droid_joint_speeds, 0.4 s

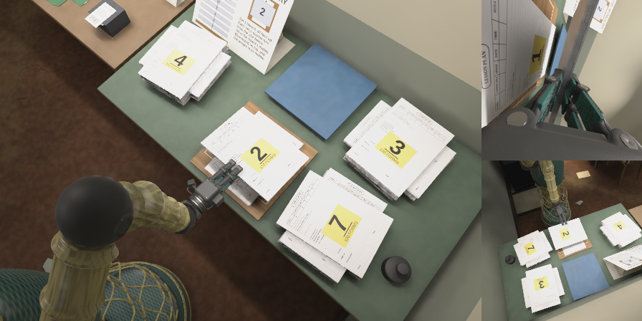R joints 133 -10 11 127 15 77 86, 772 -94 125, 99 0 -15, 15 1 99, 11. Torso joints 619. Base. Camera 567 -406 1160, 22 28 -93, 67 -74 -7

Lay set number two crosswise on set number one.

[-0.05, 0.03, 0.04, -0.04, -0.01, 0.02, -0.06, 1.00, 0.000, 0.000, 0.000, 0.000]
